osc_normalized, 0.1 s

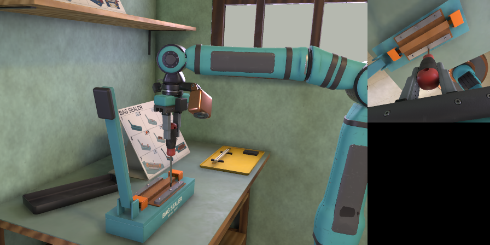R 469 236 1054, 0 -1 -100, -1 -100 1, 31. Camera -184 1004 1305, 61 -77 -21, -78 -63 3

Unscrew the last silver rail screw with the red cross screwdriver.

[-0.002, 0.000, -0.003, 0.003, -0.006, -0.323, 0.61]
